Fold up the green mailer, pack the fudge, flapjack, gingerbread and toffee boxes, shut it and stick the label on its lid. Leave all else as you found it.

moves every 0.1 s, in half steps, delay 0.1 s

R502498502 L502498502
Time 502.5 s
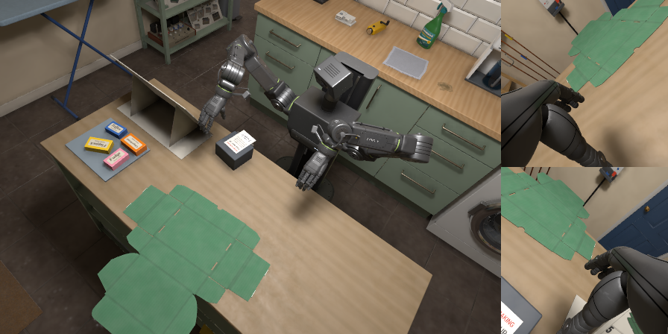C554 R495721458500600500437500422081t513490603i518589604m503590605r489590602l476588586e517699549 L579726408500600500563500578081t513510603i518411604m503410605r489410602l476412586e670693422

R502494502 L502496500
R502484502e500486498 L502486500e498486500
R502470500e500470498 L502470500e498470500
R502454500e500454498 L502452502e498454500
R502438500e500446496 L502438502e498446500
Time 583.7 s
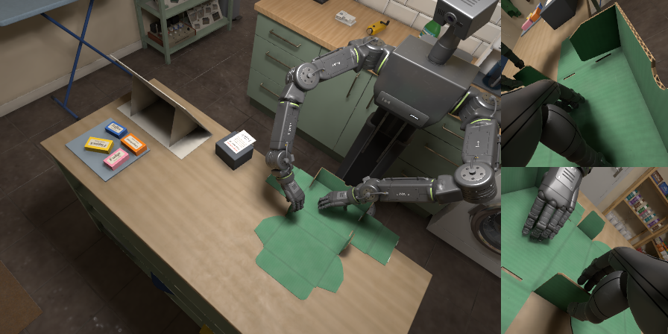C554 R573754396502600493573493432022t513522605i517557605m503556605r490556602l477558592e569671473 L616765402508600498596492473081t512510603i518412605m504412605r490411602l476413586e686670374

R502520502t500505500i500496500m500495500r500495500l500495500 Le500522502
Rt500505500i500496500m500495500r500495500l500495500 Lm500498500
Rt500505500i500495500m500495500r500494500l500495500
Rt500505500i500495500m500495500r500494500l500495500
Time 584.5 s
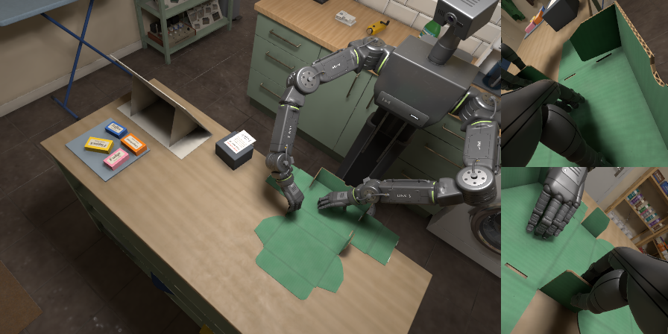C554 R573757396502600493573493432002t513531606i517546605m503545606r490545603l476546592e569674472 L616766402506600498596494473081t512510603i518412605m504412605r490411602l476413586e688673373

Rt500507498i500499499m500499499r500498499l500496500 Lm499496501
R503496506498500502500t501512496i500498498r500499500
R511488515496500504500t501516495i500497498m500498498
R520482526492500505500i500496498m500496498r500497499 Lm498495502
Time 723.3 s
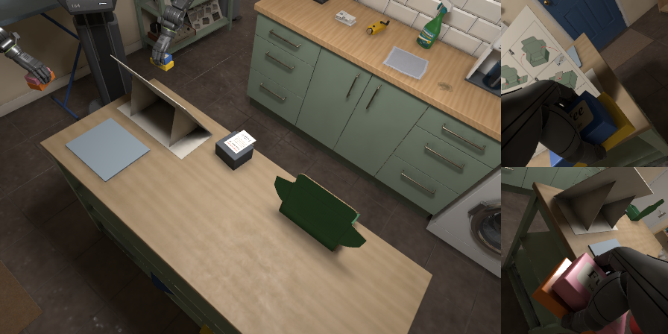C554 R313735522500600500597500476049t513505604i518567605m503567605r490568603l477574592e231678569 L429736567500600500556500583050t513493605i517430605m503430605r490429603l477434592e465675655

Lt501478497i500511499m500506499r499502499 B497572443
B497573443
B497574442
B497574441
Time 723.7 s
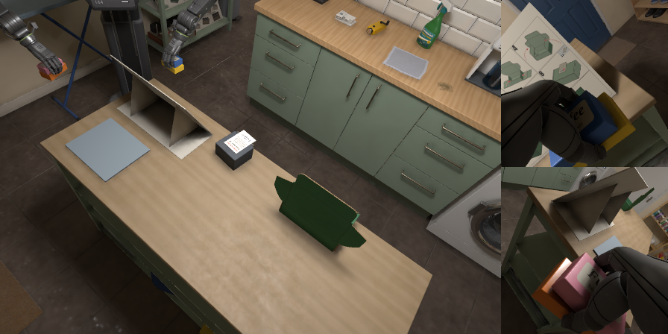C554 R320735539500600500591500460049t513505604i518567605m503567605r490568603l477574592e247678599 L441736564500600500569500572050t513492605i518430605m503430605r489429602l477434592e492675643

B496574441
B496574442
B497574442
B497574442
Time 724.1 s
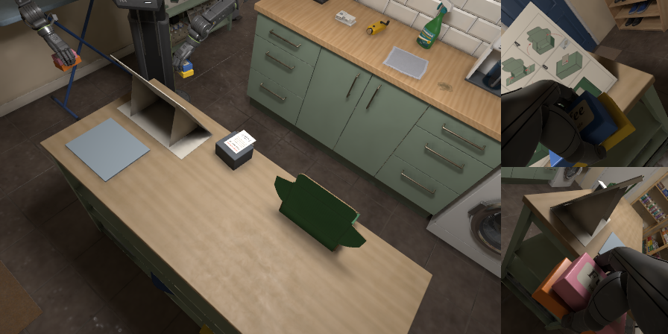C554 R330735555500600500583500444049t513505604i518567605m503567605r490568603l477574592e269678627 L454736558500600500581500559050t513492605i518430605m503430605r489429602l477434592e518675627

B496574442
B496573443
B497571444
B497569445
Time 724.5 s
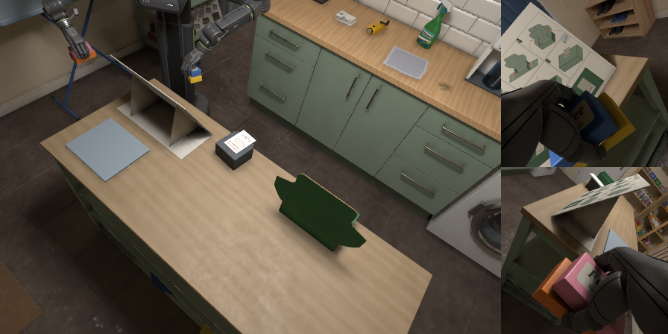C554 R342735568500600500572500431049t513505604i518567605m503567605r490568603l477574592e294678649 L465736550500600500590500545050t513492605i518430605m503430605r489429602l477434592e540675608

B497568446
B497566448
B496564449
B496562451
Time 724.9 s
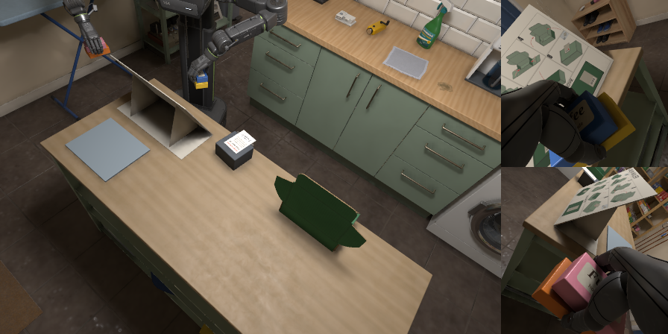C554 R355735579500600500560500420049t513505604i518567605m503567605r490568603l477574592e321678667 L473736541500600500595500530050t513492605i518430605m503430605r489429602l477434592e556675587

B497560453
B497557456
B497554458
B497551460
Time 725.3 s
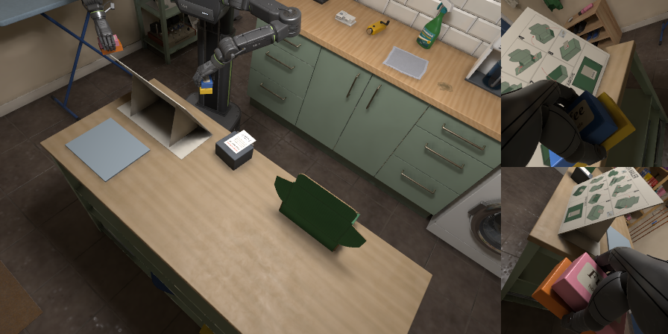C554 R368735586499600500549500413049t513505604i518567605m503567605r490568603l477574592e345678677 L480736533500600500599500517050t513492605i518430605m503430605r489429602l477434592e568675566

B497547462
B497544465
Rt499523497i499488499m501494499r500497499 Lt500478497r501503500 B497541468
B497538470
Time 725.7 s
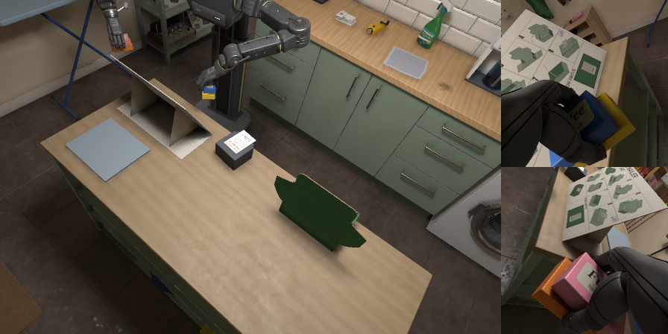C554 R378735590499600500539500408049t513506604i518567605m503568605r490568602l477574592e366678684 L484736526500600500600500506050t513492605i518430605m503430605r489429602l477434592e575676550

B497534473
B498530476
B498525480
B498521483
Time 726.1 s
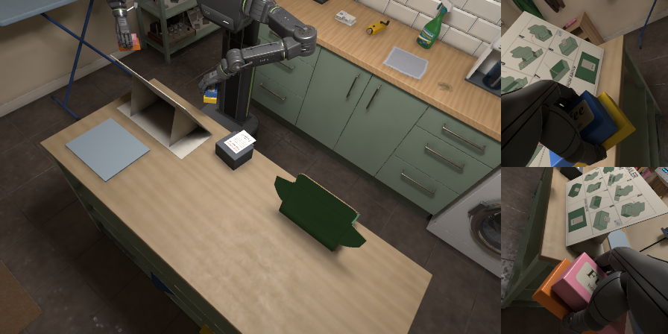C554 R386735593499600500533500405049t513506604i517567606m504568605r489568602l477574592e380678687 L487736521500600500600500499050t513493605i518430605m503430605r490429602l477434592e579676538

B498518486
B499514489
B499509493
B500505496
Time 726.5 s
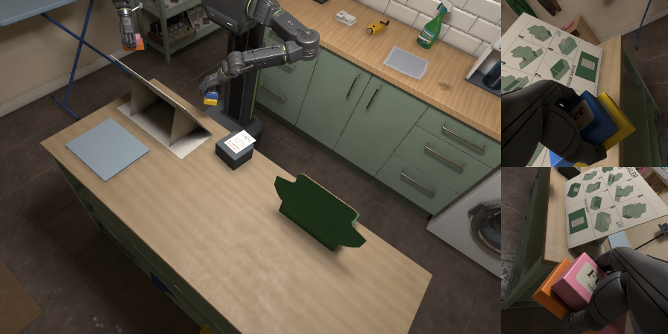C554 R389735594499600500529500404049t513506604i517567606m504568605r489568602l477574592e387678688 L488736518500600500600500495050t513493605i518430605m503430605r490429602l477434592e581676532

Rt501522497 B500503498
B500504500
B500508500
B501514500
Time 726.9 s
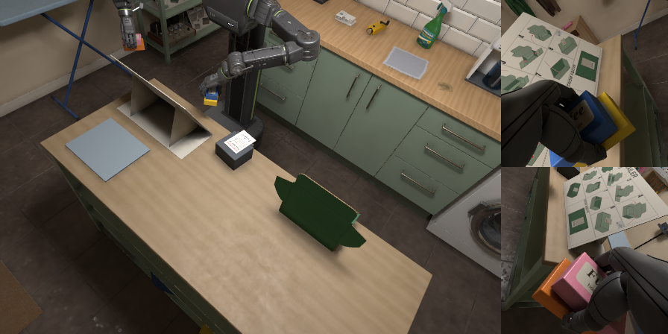C554 R390736593500600500529500404049t513506604i517567606m504568605r489568602l477574592e389678687 L488736518500600500600500495050t513493605i518430605m503430605r490429602l477434592e582676531

B502520500
B502525500
B502529499
B502533499
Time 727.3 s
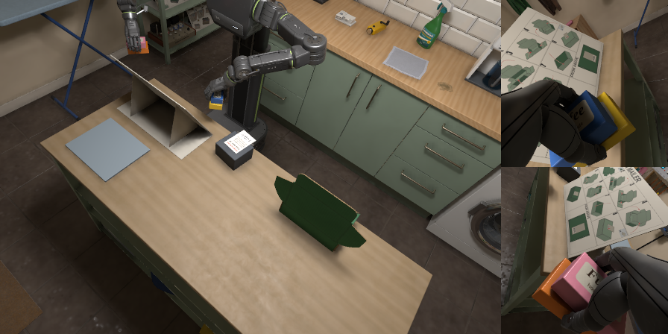C554 R398735586500600500529500404049t513506604i517567606m504568605r489568602l477574592e396678680 L496736510500600500600500495050t513493605i518430605m503430605r490429602l477434592e590676524

B502538500
B502543500
B503547499
B503551499
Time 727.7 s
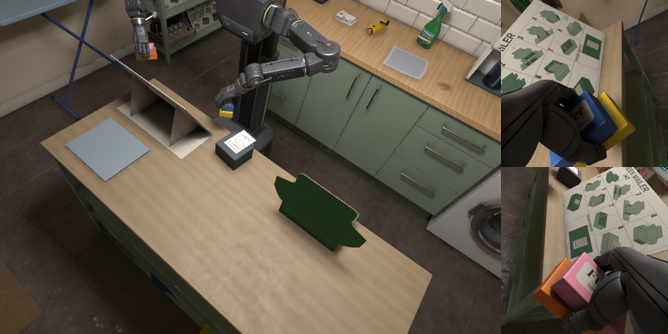C554 R411735575500600500529500404049t513506604i517567606m504568605r489568602l477574592e410678669 L509736499500600500600500495050t513493605i518430605m503430605r490429602l477434592e603676512

B503554499
B503557499
B504560499
B504564500
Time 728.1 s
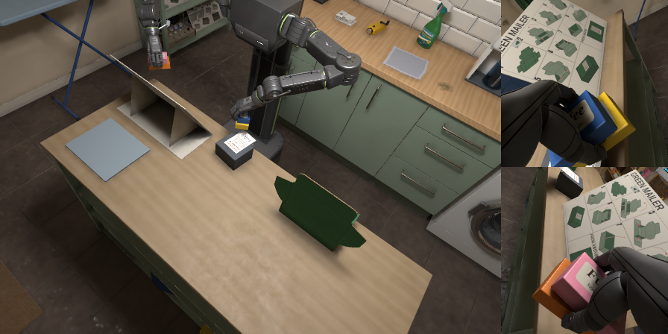C554 R429735559500600500529500404049t513506604i517567606m504568605r489568602l477574592e428678653 L527736483500600500600500494050t513493605i518430605m503430605r490429602l477434592e621676495

B504566500
B504568499
B504570499
B504571499
